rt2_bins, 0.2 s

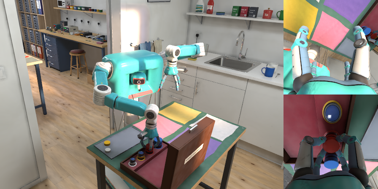R 559 -252 71, 0 0 -100, -84 54 0, 36, tips 0 -24 122, 26 0 122, 0 26 122, -23 0 122. L 389 26 319, 0 0 -100, 100 -9 0, 126, tips 0 73 123, 73 0 123, 0 -73 123, -73 0 123. Base. Camera 1367 -912 847, -74 54 -41, 58 81 2

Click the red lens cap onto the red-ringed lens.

0 129 127 129 128 128 128 212 128 128 128 128 128 129 128 128 128 128 128 129 128 128 128 128 128 128 0 128 128 128 128 128 128 128 128 128 128 128 128 128 128 128
